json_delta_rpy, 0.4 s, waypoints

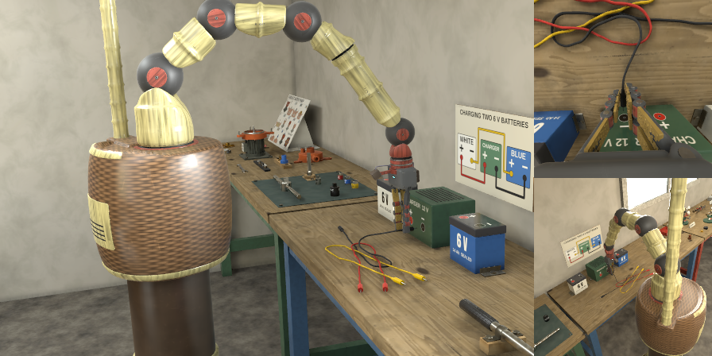R 605 -358 64, 3 -1 -100, 33 94 0, 11. Base. Camera -697 -1695 643, 52 83 -22, 84 -54 -6

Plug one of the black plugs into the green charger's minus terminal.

{"arm": {"position": {"x": 7.8, "y": -2.8, "z": -0.6}, "rotation": {"roll": 0.3, "pitch": 0.5, "yaw": 0.5}, "grip": 0.00}, "base": {"forward": -0.1, "left": 0.0, "turn_left": 0.0}}
